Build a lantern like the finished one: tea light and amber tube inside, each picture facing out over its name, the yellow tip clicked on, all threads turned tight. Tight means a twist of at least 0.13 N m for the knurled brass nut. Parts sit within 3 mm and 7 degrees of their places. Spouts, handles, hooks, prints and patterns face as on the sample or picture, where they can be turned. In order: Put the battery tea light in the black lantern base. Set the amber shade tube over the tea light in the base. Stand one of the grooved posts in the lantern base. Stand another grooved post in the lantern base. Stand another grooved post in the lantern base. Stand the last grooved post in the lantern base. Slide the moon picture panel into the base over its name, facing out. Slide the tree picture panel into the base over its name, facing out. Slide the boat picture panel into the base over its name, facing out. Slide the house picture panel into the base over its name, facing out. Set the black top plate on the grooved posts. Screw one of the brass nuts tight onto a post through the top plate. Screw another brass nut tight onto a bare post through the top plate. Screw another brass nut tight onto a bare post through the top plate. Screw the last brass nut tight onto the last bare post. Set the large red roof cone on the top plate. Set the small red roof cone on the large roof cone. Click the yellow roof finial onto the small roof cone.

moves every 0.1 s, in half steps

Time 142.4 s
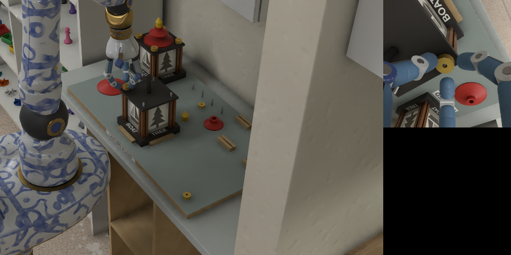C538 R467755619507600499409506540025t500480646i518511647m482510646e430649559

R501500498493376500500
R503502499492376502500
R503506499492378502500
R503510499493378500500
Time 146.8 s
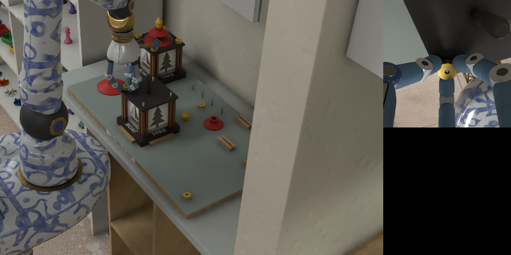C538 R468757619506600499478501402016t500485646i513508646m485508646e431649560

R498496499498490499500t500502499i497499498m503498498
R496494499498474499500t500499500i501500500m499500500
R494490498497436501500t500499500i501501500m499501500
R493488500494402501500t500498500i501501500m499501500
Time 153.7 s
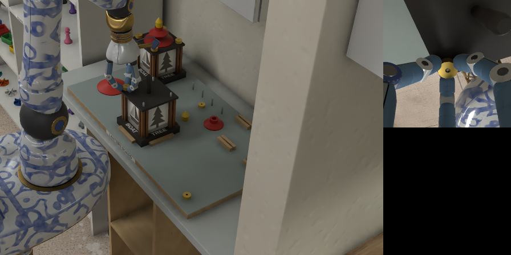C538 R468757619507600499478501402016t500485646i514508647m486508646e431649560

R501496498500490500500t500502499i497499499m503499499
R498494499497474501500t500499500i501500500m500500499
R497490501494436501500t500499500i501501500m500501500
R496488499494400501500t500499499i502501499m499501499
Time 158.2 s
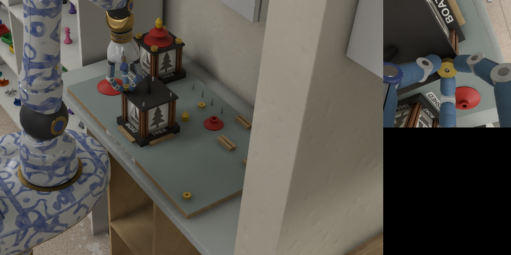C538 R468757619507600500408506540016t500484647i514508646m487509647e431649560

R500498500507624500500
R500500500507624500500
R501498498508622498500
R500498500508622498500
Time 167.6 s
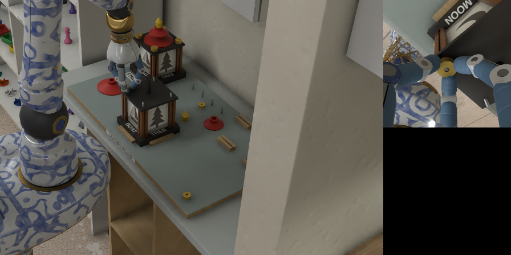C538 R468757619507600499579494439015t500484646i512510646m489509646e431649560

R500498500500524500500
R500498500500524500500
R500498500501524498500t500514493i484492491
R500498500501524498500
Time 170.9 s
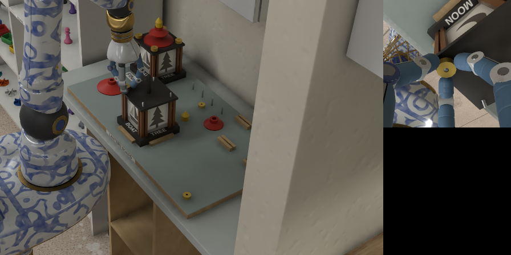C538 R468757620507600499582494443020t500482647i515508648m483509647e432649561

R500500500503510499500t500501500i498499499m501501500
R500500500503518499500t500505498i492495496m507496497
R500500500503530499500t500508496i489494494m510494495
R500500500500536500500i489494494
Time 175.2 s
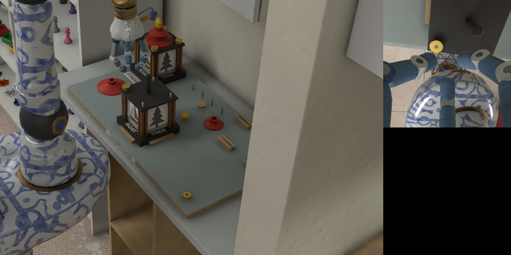C538 R471739618507600500524498403026t500479646i519510647m482511647e426649552

R575492456493414503500
R578508461494408501500
R576520471496404502500
R571528479496402502500
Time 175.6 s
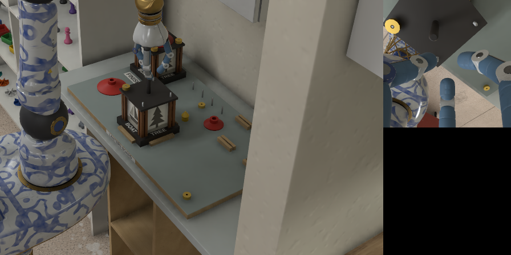C538 R488738609504600499581496442027t500479646i519510646m481511646e431649555

R568534487496402499500t500499500
R564540497497402501500
R561542506497402501500
R556544513497400501500
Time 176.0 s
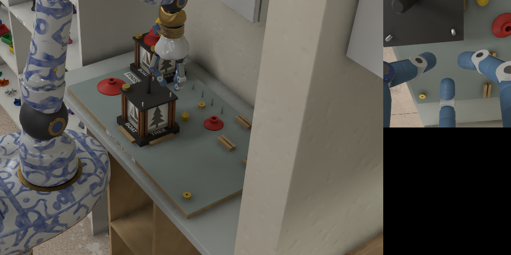C538 R501746608503600499600497508027t500478646i519510646m481511646e440651563

R552544522497400501500
R549546527497402501500
R545548534499402502500
R540550541499402502500
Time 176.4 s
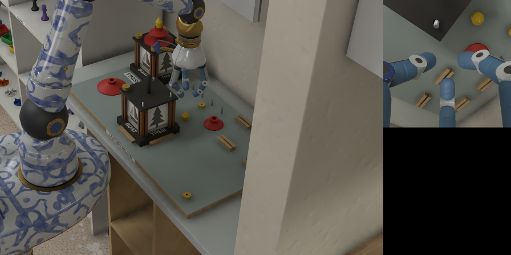C538 R510754613503600499576499565027t500478646i519510646m481511646e452656571

R538550549500402500500
R533550555500404500500
R529552562502406501500
R528554571502408501500
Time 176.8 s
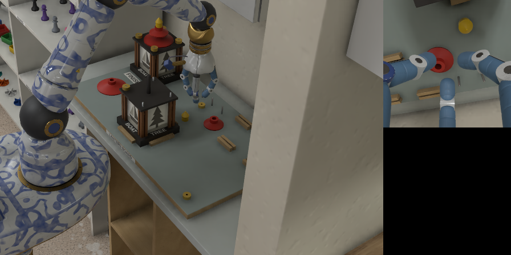C538 R518765623502600499516501599028t500478646i519510646m481511646e465664579

R523552575500418500500
R517550576500434500500
R509544566501456498500
R505536551503480499500
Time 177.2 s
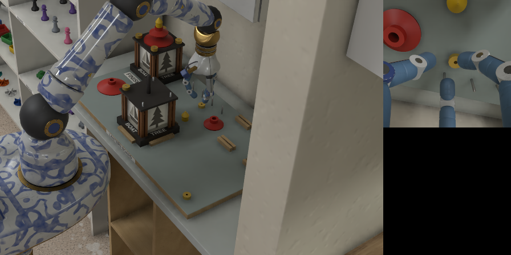C538 R522777640501600498460502592028t500478646i519510646m481511646e475675587

R501528532
R500524514
R501516503
R500506500
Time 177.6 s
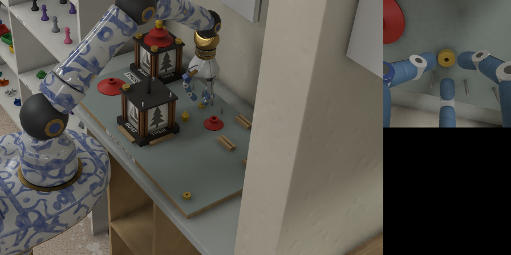C538 R522782644501600499458501591028t500478646i519510646m481511646e477679590

hold
hold
R501512498
R501524498
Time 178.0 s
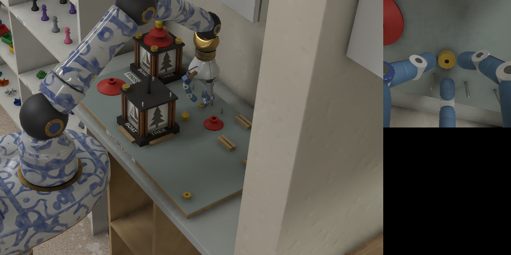C538 R522784644501600500459501591028t500478646i519510646m481511646e477679591

R500528500
R500524500
R500514500
hold
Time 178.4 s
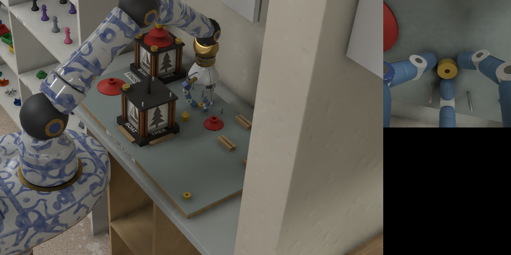C538 R522788644501600500459501591028t500478646i519510646m481511646e478681592

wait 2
Rt500504500i496498500m504497500
hold
Rt500504500i496498500
Rt500504500i496498500m504498500
Rt500504500i496498500m504498500
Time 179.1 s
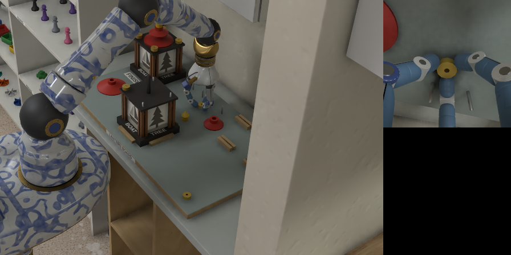C538 R522788644501600500459501591019t500483647i515509647m485509647e478681592

Rt500501500i498499499m501499499
Rt500503498i494497497m506497497
Rt500507496i489494494m510494494
Rt500509495i488493493m512493493
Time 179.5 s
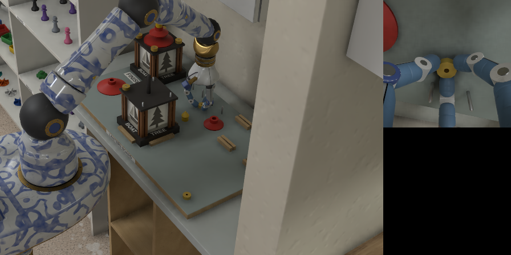C538 R522788644501600500459501591017t500483646i514508646m486508646e478681592

hold
hold
R500498500
R500496500
R500492500
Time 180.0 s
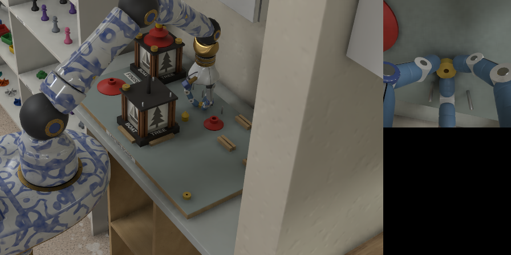C538 R522788644501600500459501591016t500483646i513508646m486508646e478681592

R496478495498490499500
R490458486498474499500
R480440475500454500500
R473430465500434500500
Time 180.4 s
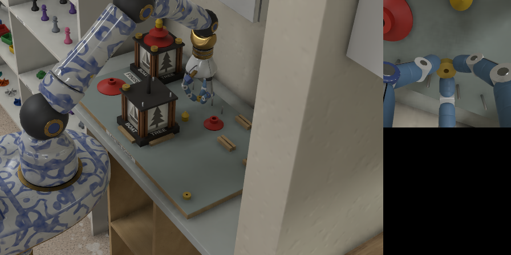C538 R520780642502600499443501582016t500483646i513508646m486508646e476676587

R467428459500418500500
R466430456500410500500i490493494
R465434455499406502500
R465438455499404502500
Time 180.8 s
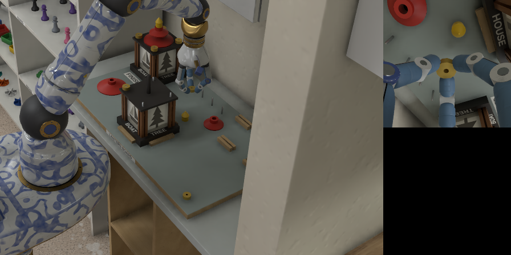C538 R513766633502600500406502533016t500483646i513508646m487508646e469665575

R463440454499404502500
R461438450497406501500
R460440448497414501500
R459446449499428502500
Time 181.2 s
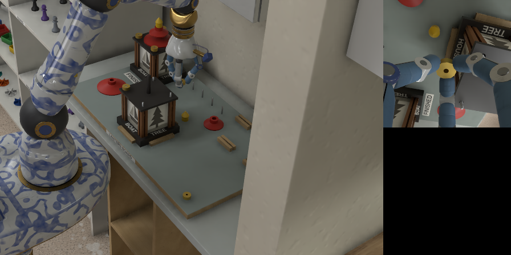C538 R505752621502600500407501462016t500483646i513507646m487508646e460657564

R461458453501448503500t500509496i490493494m510493495
R469476460499470502500
R480494472499486502500
R490510486
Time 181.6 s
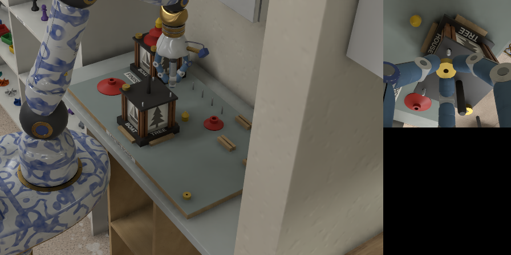C538 R499748614501600500417501444016t500483646i513507646m486507646e449652558

R498514496
R500508500500500500500
Ri491492495
hold
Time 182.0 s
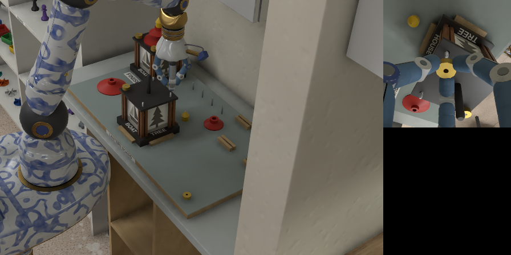C538 R499750614501600500417501444016t500483646i514507646m486507646e449652558

hold
R500502500
R499504502
R500508500
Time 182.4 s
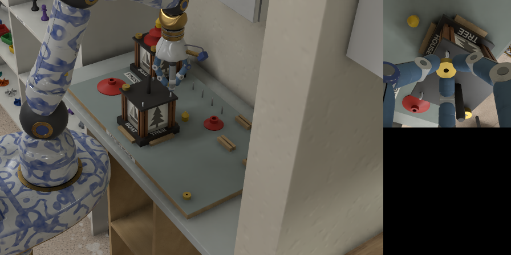C538 R499750614501600500417501444016t500483646i514507646m487507646e450652559

R498510499502500501500
R498510499
R500510500
R500510500
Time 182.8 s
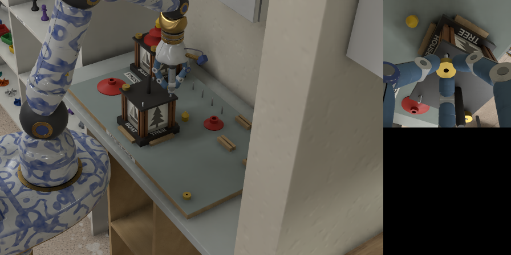C538 R499753614500600501417501444016t500483646i514507646m487507646e450653559

R500510500
R500510500
R500510500
R501510498501500503500
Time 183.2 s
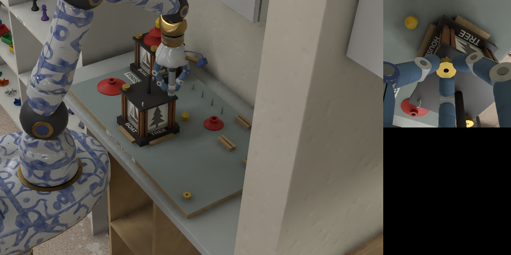C538 R498755614500600501417501444016t500483646i514507646m487507646e452653559

R501510498501500506500
R503508499500500507500
R500506500500500507500
R500504500
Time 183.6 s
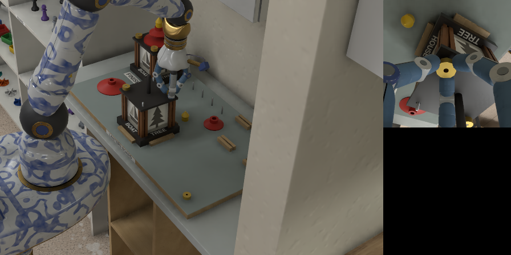C538 R498757614496600501417497444016t500483646i514507646m487507646e455654559

R500502500501500503500i490493494m509492495
hold
hold
R500500500500516500500
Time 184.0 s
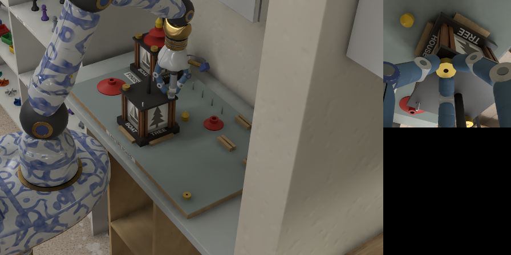C538 R499757614495600501417496445016t500483646i514507646m486507646e456655559

R500500500497534501500
R500500500497556501500
R500500500494574501500
R500500500494594501500
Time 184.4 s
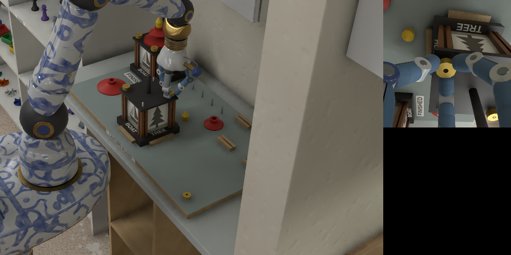C538 R498757614495600501402495478016t500483646i514507646m486507646e454654560

R502500501493610503500
R502500501493618503500
R502500501492620502500
R502500501492620502500
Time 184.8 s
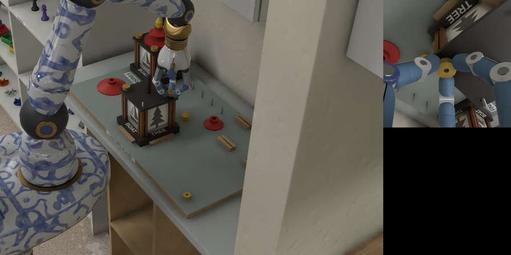C538 R499757614495600501424496565016t500483646i514507646m486507646e453654562

R502500501492620502500
R500500500492620502500
R500500500493620500500
R501500498494620501500
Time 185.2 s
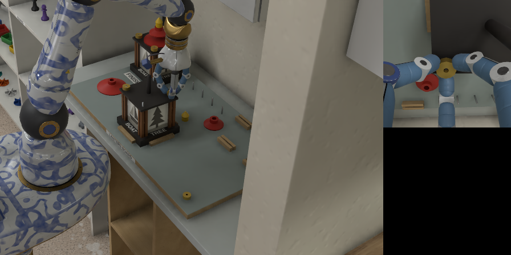C538 R499757614495600500490499599016t500483646i514507646m486507646e451654564

R501500498493620503500
R501500498493620503500
R501500498492620502500
R500500500492620502500
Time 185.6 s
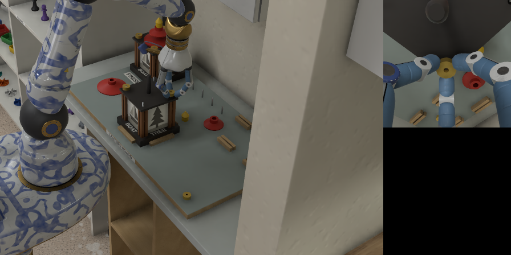C538 R499757614495600500569503572016t500483646i514507646m487507646e450654566

R500500500493620503500
R501500498494620501500
R499500497493620500500
R498500499492620502500
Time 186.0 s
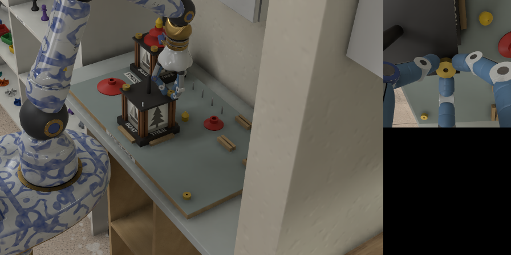C538 R499757613495600500599505484016t500483646i514506646m487507646e449654568

R498500499493620503500t500510495i490495495
R498500499493620500500
R498500499493620500500
R500500500492620502500
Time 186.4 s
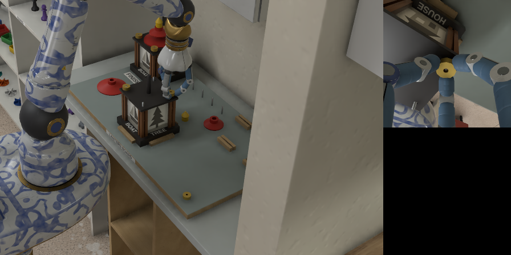C538 R499757613495600501561504420016t500483646i514507646m486507646e447654569

R500500500493620503500
R498500499493620500500
R498500499493620500500
R499500502492620502500
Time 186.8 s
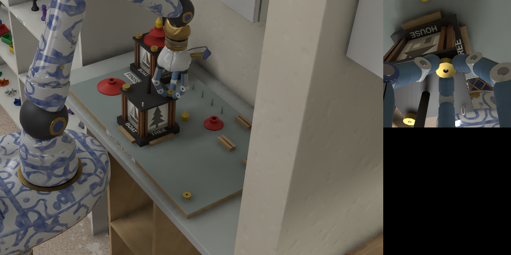C538 R499757613495600501468499405016t500483646i514507646m486507646e446654570

R499500502493612503500
R500500500496572499500
R500500500498528499500
Rt500509496i492493495m510491493
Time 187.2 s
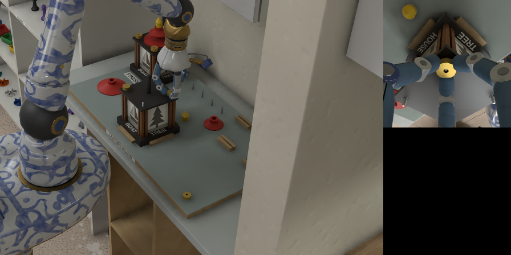C538 R499757613495600501432497427016t500483646i514507646m486507646e445654571

hold
Rt500507497i494495497m507493495
R502496501502490501500t500502499i498498499m503498499
R504492501502476501500t500499500i500501500m500501500
R504490501503440499500t500499500i501501500m499501500
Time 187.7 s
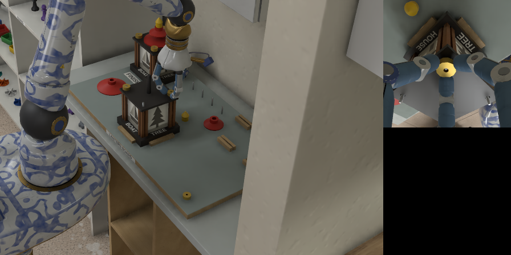C538 R499756613495600501438497422018t500482646i514508646m485508647e445654571

R506488499506404499500t500498500i502501500m499501500
R503490499508384498500
R503494499508380498500t500499500
R500498500507380497500t500501500i501500500m498501500
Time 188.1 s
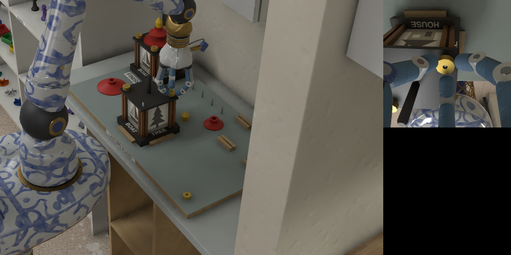C538 R500754613495600501520502402021t500480646i516509646m484508647e446653569

R500500500506382499500t500500501i501501500m498502500
R500500500507382500500
R500500500507382500500t500499500i501501500
R500500500508380498500t500499500i501501500
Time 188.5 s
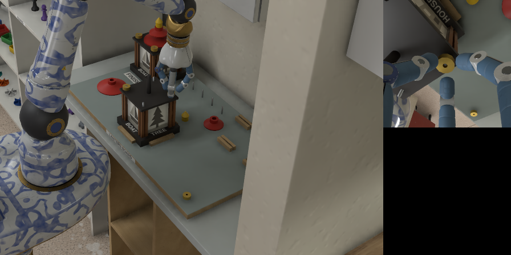C538 R500755614495600500587505450024t500480646i517510646m482510647e447653568

R500500500508380498500
R501500498506380499500
R501500498506382499500
R500498500507382500500
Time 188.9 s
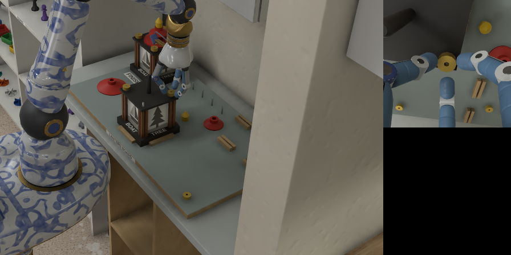C538 R500755613495600500594505533025t500480647i518510646m482510647e448653567

R500498500508380498500
R500500500508380498500
R500500500506382499500
R500500500506382499500
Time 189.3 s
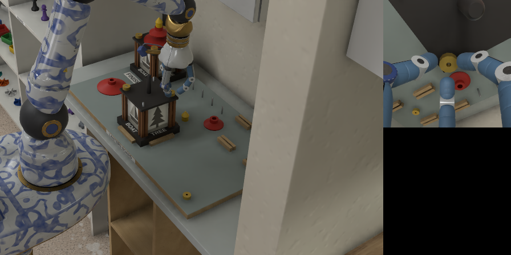C538 R500754613495600500536502593025t500480647i518510646m482510647e449653566

R500500500507382500500
R500500500508382498500
R500500500508380498500
R500500500507380497500
